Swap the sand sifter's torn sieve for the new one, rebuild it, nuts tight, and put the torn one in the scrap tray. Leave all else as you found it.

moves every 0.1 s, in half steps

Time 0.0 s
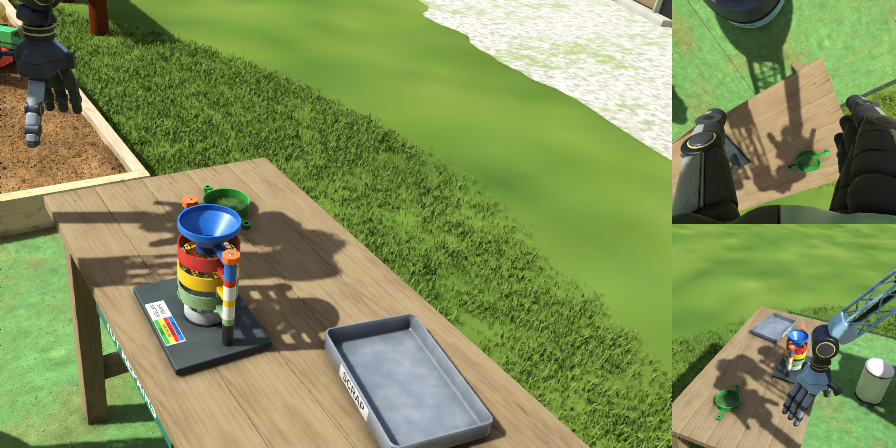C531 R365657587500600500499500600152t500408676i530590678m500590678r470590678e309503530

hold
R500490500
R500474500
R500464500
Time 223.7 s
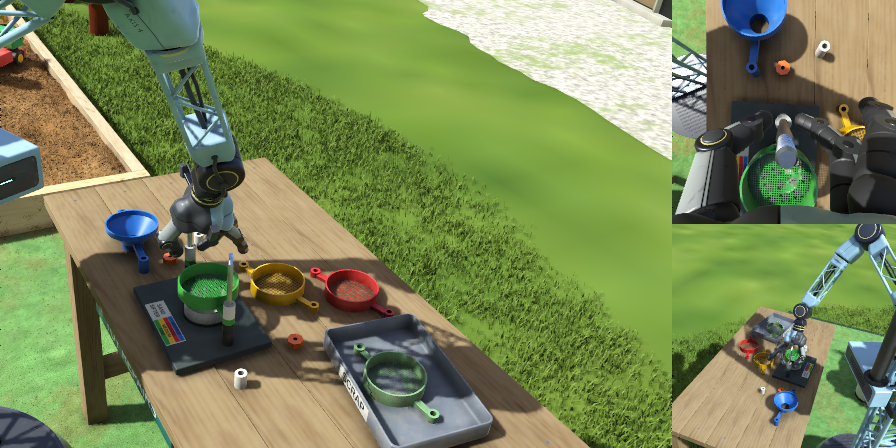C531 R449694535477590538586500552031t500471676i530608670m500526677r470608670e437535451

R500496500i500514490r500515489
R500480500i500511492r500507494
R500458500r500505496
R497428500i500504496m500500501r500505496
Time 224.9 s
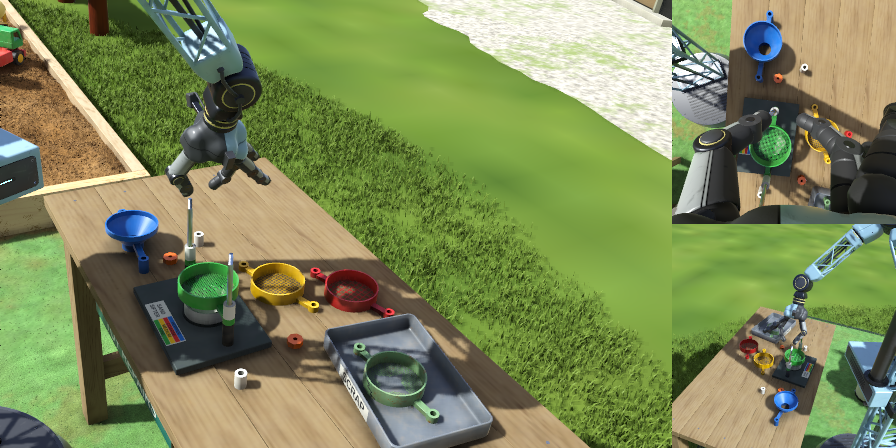C531 R455658536478591534580497560033t500471676i530625656m500527678r470622660e417514449

R544522509493466487500
R548532510491464485500r500503497
R551540509491466485500
R551544512491466485500
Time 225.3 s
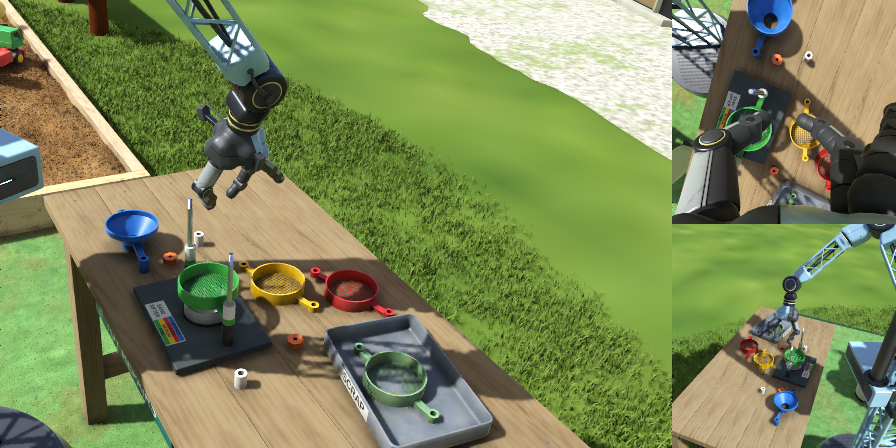C531 R465665538479595523562495579033t500471676i530625657m500527678r470625656e425520457

R553544511491466483500
R553544511491466483500
R553544511492464484500
R551546509491464485500
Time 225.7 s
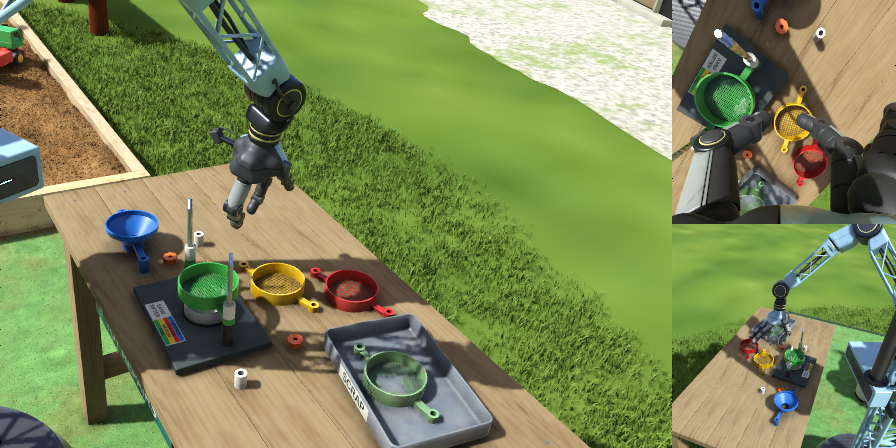C531 R477674540485598512538494592033t500471676i530625657m500527678r470625656e434528465

R551544509492466484500
R551544512492466484500
R550546511492466484500
R545548507492468484500
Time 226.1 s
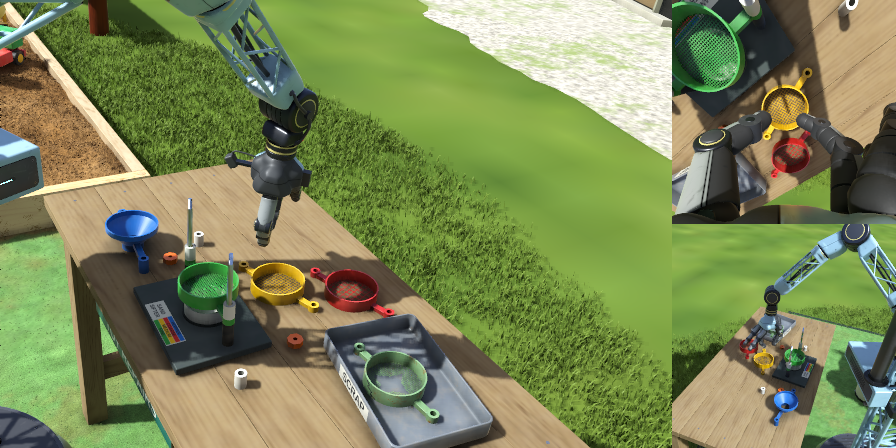C531 R488684542493600504513497599033t500471676i530625657m500527678r470625656e440536473

R535554507494472485500
R525570504496482489500e528546529
R513586503
R504578501
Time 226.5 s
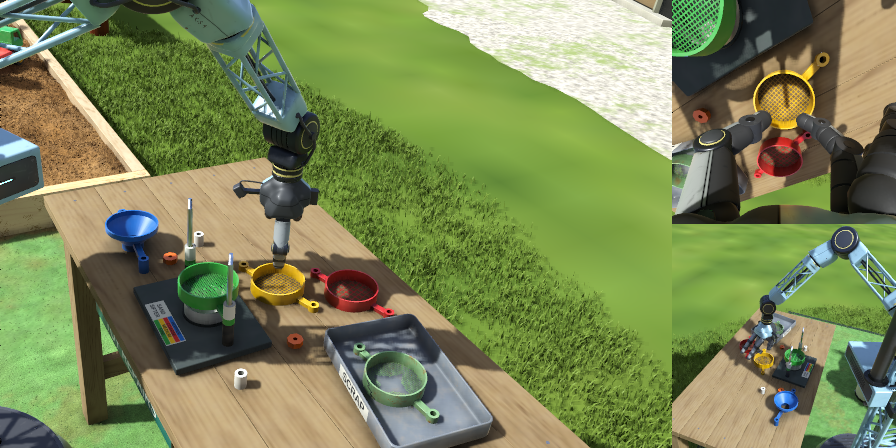C531 R494699543500600500499500600033t500471676i530625657m500527678r470625656e446546480

R500554500
R498526499
hold
R500500500500500500500
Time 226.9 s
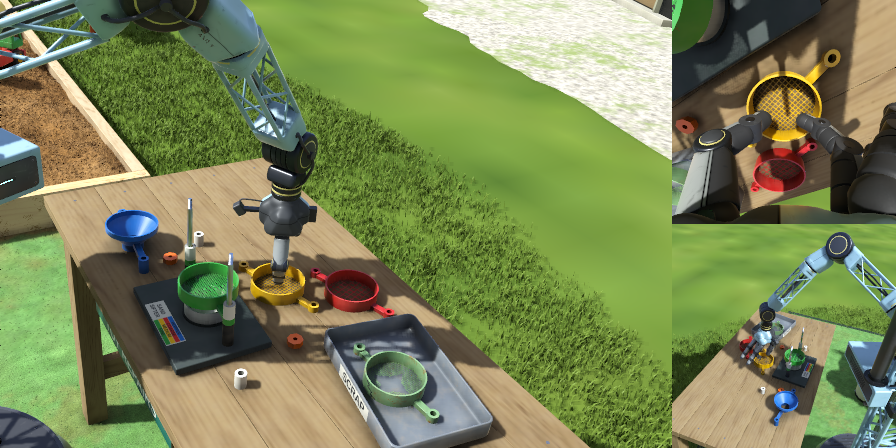C531 R495707543500600500499500600033t500471676i530625657m500527678r470625656e448551482

hold
hold
Rt500500501r500499501
Rt500491504i500495505m500509503r500495505
Rt500470507i500484512m500525505r500484512
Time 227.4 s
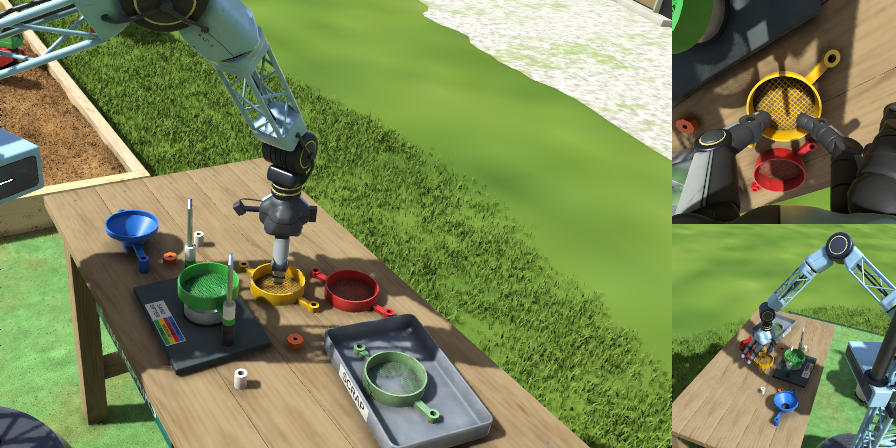C531 R495707543500600500499500600036t500469677i530624657m500529679r470624657e449551482

Rt500450504i500473518m500547503r500474518
Rt500446497i500471517m500549498r500474516
Rt500460494i500479511m500536496r500479511
Rt500476493m500522495
